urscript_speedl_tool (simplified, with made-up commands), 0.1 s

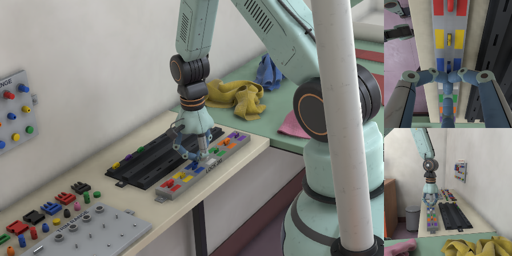R -46 816 1397, 0 100 0, -40 0 92, 0, tips 0 -8 134, 7 4 134, -7 4 135. Base. Camera 855, -3 46 89, 100 7 0

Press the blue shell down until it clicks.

speedl(in_tool([0.002, -0.003, 0.018, 0.00, 0.00, 0.00]), a=5)
rq_move(255)
set_thumb([0.000, 0.018, -0.004])
set_index([-0.019, -0.012, -0.005])
set_middle([0.016, -0.005, -0.005])
set_base([0.000, 0.000, 0.00])
